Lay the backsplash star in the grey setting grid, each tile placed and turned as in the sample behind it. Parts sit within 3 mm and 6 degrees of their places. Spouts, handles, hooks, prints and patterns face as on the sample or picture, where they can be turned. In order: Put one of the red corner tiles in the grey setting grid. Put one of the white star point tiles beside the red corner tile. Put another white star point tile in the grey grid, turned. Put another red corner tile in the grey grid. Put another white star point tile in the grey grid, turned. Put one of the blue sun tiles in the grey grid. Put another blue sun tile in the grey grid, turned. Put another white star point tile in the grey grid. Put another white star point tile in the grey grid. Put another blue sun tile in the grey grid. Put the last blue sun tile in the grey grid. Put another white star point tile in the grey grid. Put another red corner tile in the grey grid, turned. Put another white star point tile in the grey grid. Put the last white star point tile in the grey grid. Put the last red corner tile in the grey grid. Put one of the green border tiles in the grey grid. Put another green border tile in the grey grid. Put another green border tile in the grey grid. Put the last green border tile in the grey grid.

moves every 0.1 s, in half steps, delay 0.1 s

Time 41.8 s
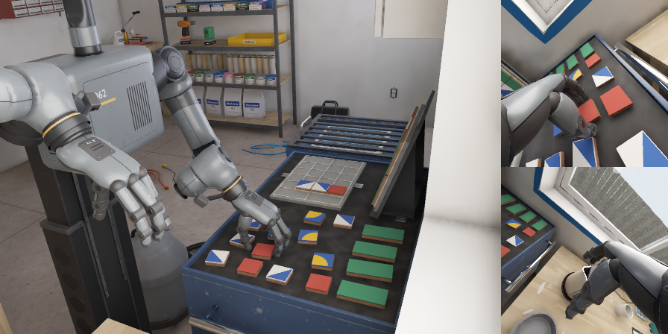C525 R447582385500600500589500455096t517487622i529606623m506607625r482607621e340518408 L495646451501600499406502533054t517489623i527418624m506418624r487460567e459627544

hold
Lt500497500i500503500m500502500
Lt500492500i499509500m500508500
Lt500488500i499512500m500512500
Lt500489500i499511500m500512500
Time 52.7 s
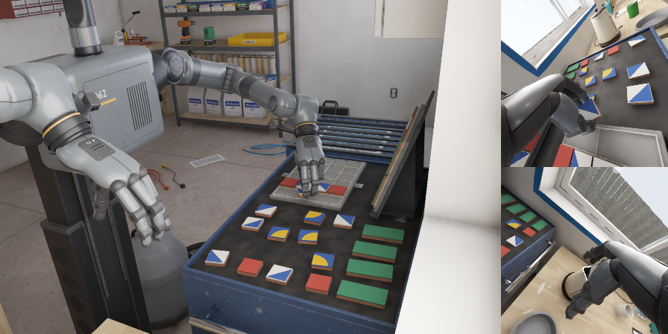C525 R447582384500600500589500455096t517487622i529606623m506607625r482607621e340518408 L527635501497599484492516598040t517482623i526425625m506425624r487458557e474583602

L562500552494538503500
L562502552497536505500
L564504551497536505500
L560506548496534503500
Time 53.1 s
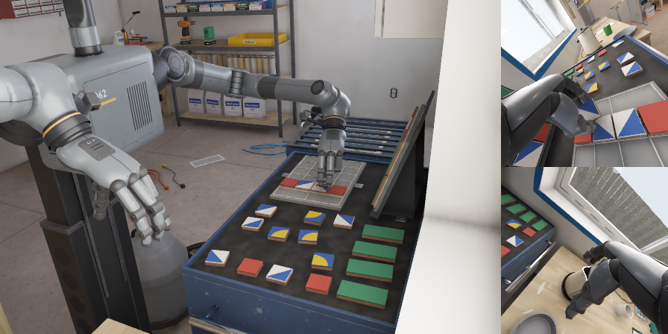C525 R447582385500600500589500455096t517487622i529606623m506607625r482607621e340518408 L541635512490598481519520596040t517482623i526425625m506425624r487458557e481587594

L551506543496530503500
L539508533498522502500
L525510521500516502500
L512508512502510502500
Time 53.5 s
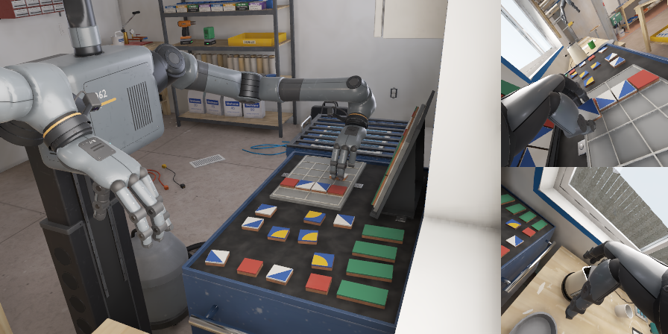C525 R448582384500600500589500455096t517487622i529606623m506607625r482607621e339518408 L552636521483597480539525589040t517482623i526425625m506425624r487458557e491587582

L505504505
hold
hold
L500510502500498498500
